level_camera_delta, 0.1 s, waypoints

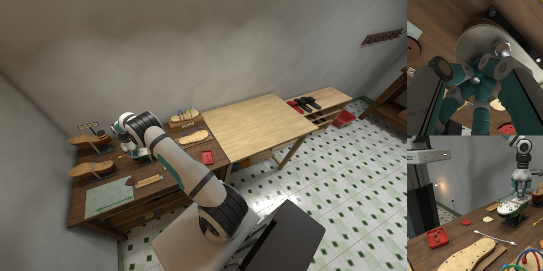R -456 844 584, 0 100 0, 98 0 19, 7, tips 0 -11 146, 9 -7 146, 11 3 145, 3 12 144, -10 7 144. Base. Camera 978, 0 75 66, 100 0 0

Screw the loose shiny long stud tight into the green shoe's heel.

R500502501500570500501t500519488i476512481m481486483r503477485l527482483 B500500500
